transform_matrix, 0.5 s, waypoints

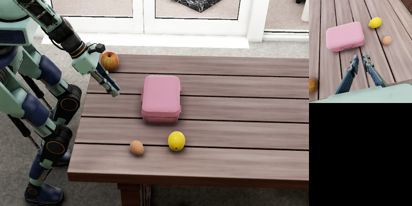R 414 -228 135, 56 -5 -83, 0 -100 6, 17. Camera 622 -1416 1155, -4 74 -67, 100 5 -1
matrix: 0.827 0.000 0.562 0.414 0.033 -0.998 -0.048 -0.228 0.561 0.058 -0.826 0.135; gripper: 0.017

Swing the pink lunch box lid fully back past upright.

matrix: 0.648 0.002 0.762 0.436 -0.001 -1.000 0.003 -0.163 0.762 -0.003 -0.648 0.093; gripper: 0.000
